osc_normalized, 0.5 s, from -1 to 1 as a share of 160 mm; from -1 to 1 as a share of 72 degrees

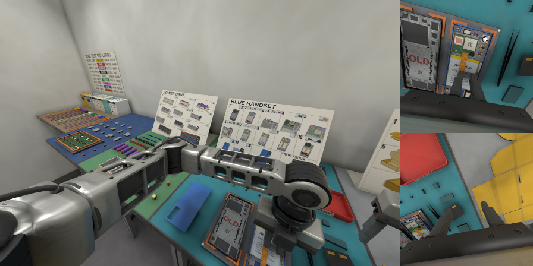R 432 -229 84, 0 0 -100, -18 -98 0, 67. L 351 -26 31, 0 0 -100, -1 -100 0, 17. Base. Camera 119 46 422, 77 45 -46, 50 -87 0

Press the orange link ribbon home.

[-0.008, 0.012, -0.007, 0.000, -0.001, 0.007, -0.22, 0.005, 0.006, 0.033, 0.000, 0.000, 0.000, 0.70, 0.000, 0.000, 0.000]
